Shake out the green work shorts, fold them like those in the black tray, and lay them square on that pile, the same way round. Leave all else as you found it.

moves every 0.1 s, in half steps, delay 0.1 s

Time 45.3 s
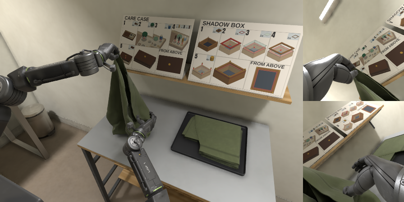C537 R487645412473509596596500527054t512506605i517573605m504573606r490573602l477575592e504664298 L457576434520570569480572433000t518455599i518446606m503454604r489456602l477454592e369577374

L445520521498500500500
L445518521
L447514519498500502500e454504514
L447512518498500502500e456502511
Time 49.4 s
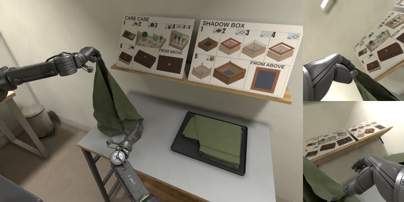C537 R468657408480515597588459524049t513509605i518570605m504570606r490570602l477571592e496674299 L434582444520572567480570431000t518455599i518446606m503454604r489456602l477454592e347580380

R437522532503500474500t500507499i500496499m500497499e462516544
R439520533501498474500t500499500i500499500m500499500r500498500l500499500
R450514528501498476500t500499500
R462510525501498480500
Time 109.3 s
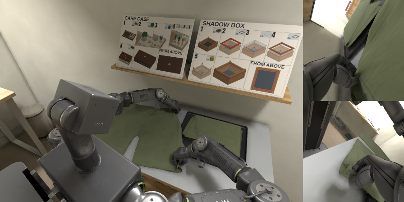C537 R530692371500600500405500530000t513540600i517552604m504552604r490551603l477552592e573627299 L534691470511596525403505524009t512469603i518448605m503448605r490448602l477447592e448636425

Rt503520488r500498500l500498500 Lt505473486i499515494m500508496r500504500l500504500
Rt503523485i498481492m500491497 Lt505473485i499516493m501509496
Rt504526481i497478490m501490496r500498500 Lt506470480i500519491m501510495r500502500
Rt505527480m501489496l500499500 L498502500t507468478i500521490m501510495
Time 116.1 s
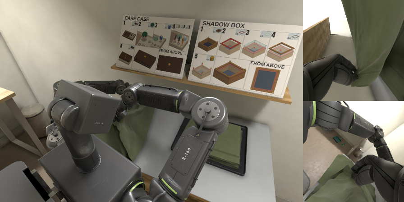C537 R459635392500600500410500543000t510545599i518549605m502551606r489544602l476546592e540584340 L486664480527573562405511528000t512463603i518450606m503451605r489457603l477456592e387616429

hold
hold
hold
hold
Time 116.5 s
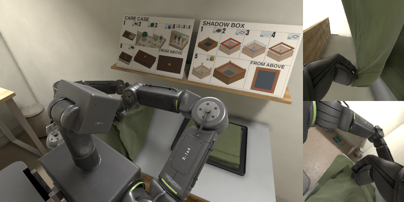C537 R459635392500600500410500543000t510545599i518549605m502551606r489544602l476546592e540584340 L486664480527573562405511528000t512463603i518450606m503451605r489457603l477456592e387616429

hold
hold
R502498496 L502498496
R504498497 L507498495 B499501501
R509498495 L511498495 B499502501
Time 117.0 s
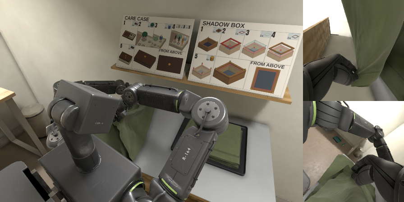C537 R459635392500600500410500543000t510545599i518549605m502551606r489544602l476546592e540584339 L486664480527573562405511528000t512463603i518450606m503451605r489457603l477456592e387616429

R511498495500502500500 L515498494 B498504502
R517498494 L521498493500502498500 B497505503
R523498495 L527498491 B496507504
R527498491500502500500 L534496490e529490508 B496508504
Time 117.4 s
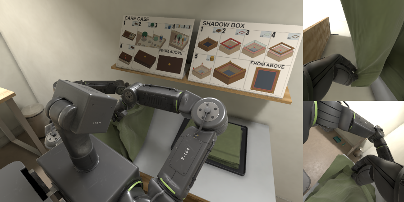C537 R459635392500600500410500543000t510545599i518549605m502551606r489544602l476546592e540585339 L485664480527573562405512528000t512463603i518450606m503451605r489457603l477456592e386616429

R531498492 L540498489500502500500e539490511 B495509505
R535500490500504500500 L544498489e543490512 B494510506
R540500489 L548498486500504500500e547492512 B494511507
R542498489500504498500 L552498486 B493512507
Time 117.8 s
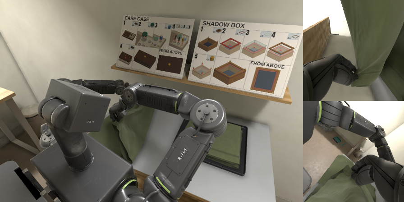C537 R458635392499600500410500543000t510545599i518549605m502551606r489544602l476546592e539586338 L485664480527573562405512527000t512463603i518450606m503451605r489457603l477456592e386614431

R546498490 L556498485502504500500 B493513507
R550498488500504500500 L560498485502504500500 B492514507
R552498488500504500500 L563496484 B492514508
R554498489500504500500e533512466 L567498484500504500500 B491515509
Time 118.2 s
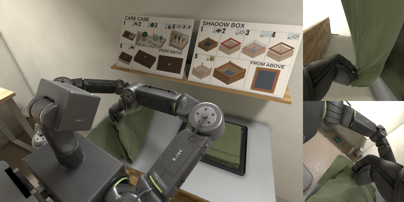C537 R458635392500600500410500543000t510545599i518549605m502551606r489544602l476546592e537588337 L485664480527573563405512527000t512463603i518450606m503451605r489457603l477456592e385613432

R554498487500504500500e531510466 L567498482500504500500 B492515509
R554498489500504500500 L567498484500506500500 B492515509
R556498489500504500500 L569498485 B491515509
R556500489500504498500 L569498485500504500500 B491515509
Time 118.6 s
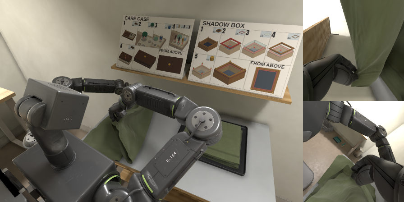C537 R458635393499600500410500543000t510545599i518549605m502551606r489544602l476546592e535590334 L484664480527573562405511527000t512463603i518450606m503451605r489457603l477456592e385613433

R554498487500504498500 L567498482502504498500 B491515508
R552498486500504498500 L565496484502504498500 B492515508
R554498489500504500500 L565498484 B492515508
R550500490500504500500 L560498485500504500500 B493514508
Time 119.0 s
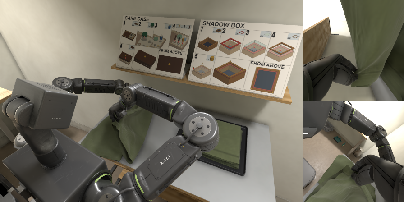C537 R458635392500600500410500543000t510545599i518549605m502551606r489544602l476546592e532593332 L485664480527573563405512527000t512463603i518450606m503451605r489457603l477456592e384614433

R548500490500504500500e520512468 L558500485500504500500 B493513507
R544498489500504500500 L554498487500504500500e555504495 B493512507
R541498491 L550498486e551506494 B493511506
R535498490 L544496487502502500500e547510496 B494510506
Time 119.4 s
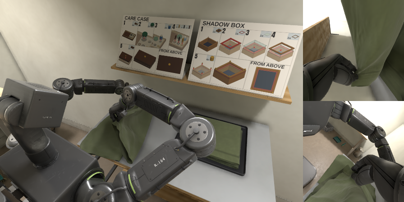C537 R458635392500600500410500543000t510545599i518549605m502551606r489544602l476546592e529595329 L485664480527573562404512527000t512463603i518450606m503451605r489457603l477456592e385615432

R533500492500502498500 L542498489e543514495 B495509505
R529498494 L535500490500504500500e535510494 B496507505
R525498495500504500500 L529500492e531512496 B497506504
R519498494 L523498491 B497505503
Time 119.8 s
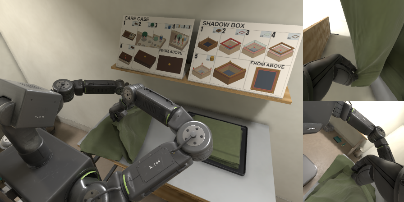C537 R459635392500600500409500543000t510545599i518549605m502551606r489544602l476546592e528596327 L485664480527573562405511528000t512463603i518450606m503451605r489457603l477456592e386616431

R515498496500502500500 L517498494 B498504502
L511498495
hold
R502500498
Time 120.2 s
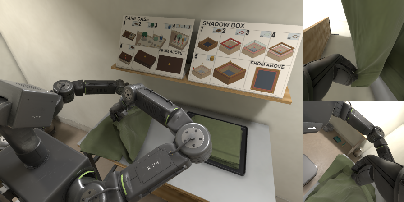C537 R459635392500600500410500543000t510545599i518549605m502551606r489544602l476546592e527597326 L486664480527573562405512527000t512463603i518450606m503451605r489457603l477456592e386617431

hold
hold
L497496496
hold
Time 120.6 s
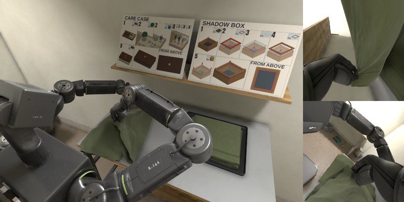C537 R460635392500600500410500543000t510545599i518549605m502551606r489544602l476546592e527597326 L486664480527573562405512527000t512463603i518450606m503451605r489457603l477456592e386617430

hold
hold
hold
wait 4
R484500502 L488500498498500498500
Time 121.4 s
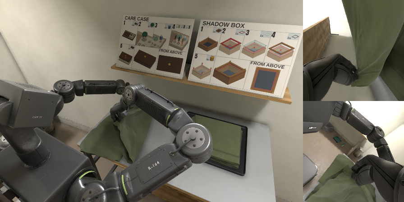C537 R460635392500600500410500543000t510545599i518549605m502551606r489544602l476546592e527597326 L486664480527573562405512527000t512463603i518450606m503451605r489457603l477456592e386617431

R469502506 L480500501497500496500
R457504509500500498500 L469500504495500493500
R450504510 L467500506495500491500
R450506510498500498500 L465502506495498491500
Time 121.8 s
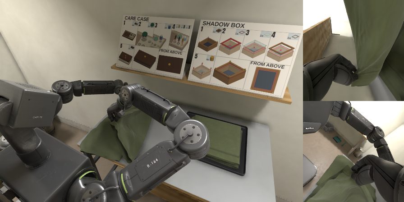C537 R454636394501600500410501543000t510545599i518549605m502551606r489544602l476546592e525595330 L483664481529574561405515527000t512463603i518450606m503451605r489457603l477456592e382619431

R448508510498500498500 L465504506495498491500
R448510512e469482540 L465504506495498491500
R444512511500500498500 L463504507493498491500
R442514513500500498500 L461506507493500489500
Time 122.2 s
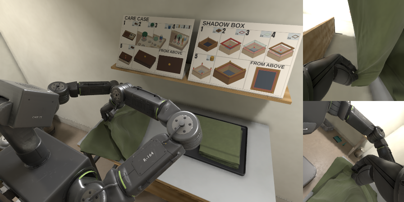C537 R446638396502600499410502543000t510545599i518549605m502551606r489544602l476546592e520592337 L477665482532574559406521525000t512463603i518450606m503451605r489457603l477456592e375621432

R438516512500500498500 L459506509491500489500
R436518514501500496500 L456508511491500489500
R434522514499500496500 L456510511489500489500
R433526516499498496500e445486553 L454512510490500487500
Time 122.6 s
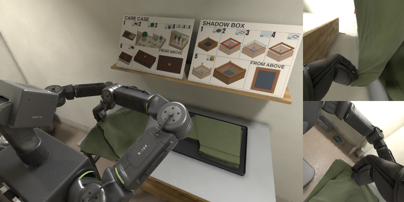C537 R435641399504600498410504543000t510545599i518549605m502551606r489544602l476546592e513590345 L470666484537575555407528524000t512463603i518450606m503451605r489457603l477456592e368627433

R431532515499498496500 L454514512488500486500
R431536515499498494500 L454516514488502486500
R431542515497498494500 L454516514486502486500
R435544516497498494500 L456518513486502486500
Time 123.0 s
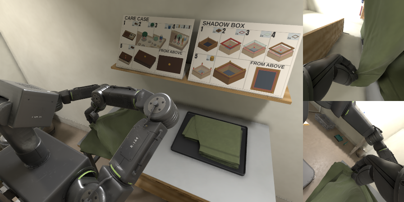C537 R424647402508600497409508542000t510545599i518549605m502551606r489544602l476546592e503588354 L463669487543576549410537522000t512463603i518450606m503451605r489457603l477456592e362636432

R438548514497498494500 L458520513486502486500
R440550513499498494500e434508546 L460522513486502486500
R442552511499496492500e434510544 L460524513485504488500
R446554511499496494500 L464524512485504488500
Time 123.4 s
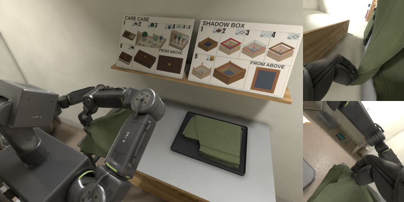C537 R414655404512599495409513540000t510545599i518549605m502551606r489544602l476545592e492589362 L456673489549576541413545520000t512463603i518450606m503451605r489457603l477456592e358644430

R450554510497496494500 L468524510485504488500
R459556509497498494500e458546541 L475524509485504490500
R465556506e469556538 L477524507487504492500t503483492
R471554504499498496500e477564535 L481522506489504495500
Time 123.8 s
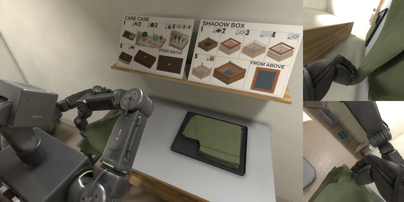C537 R407665407516598493409517538000t510545599i518549605m502551606r489544602l476545592e484595369 L451677491555576534417552518000t512463603i518450606m503451605r489457603l477456592e358649428

R473552503e484566530 L483520504491504495500
R477550503500498498500e487566527 L487518504490502497500
R480548501500498498500e489566523 L487518504490502497500
R484548502500498498500e487564521 L489516505492502499500
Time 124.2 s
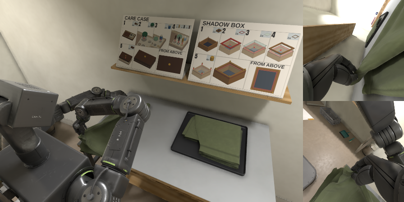C537 R403673408517598492409519537000t510545599i518549605m502551606r489544602l476545592e482606374 L449681492557577528418555516000t512463603i518450606m503451605r489457603l477456592e360651428

R486546500498498498500e492568517 L492516503492504499500
R488546500500498498500e492572515 L494514501494504499500
R490542499500498498500e495568511 L496514501494504499500
R494530499 L496510499496502499500
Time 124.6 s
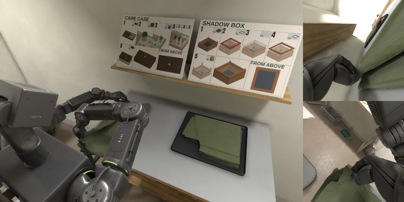C537 R400681408519598492409520536000t510545599i518549605m502551606r489544602l476545592e481617376 L448684493559578524419557516000t512463603i518450606m503451605r489457603l477456592e363652428

L498504498
hold
R501500496
hold
hold
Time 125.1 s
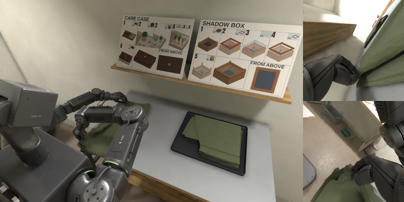C537 R400683408519598492409520535000t510545599i518549605m502551606r489544602l476545592e480619377 L447685493559578522419557515000t512463603i518450606m503451605r489457603l477456592e364652428

hold
hold
R502498496
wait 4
R500506498498500498500 L498502498499500496500
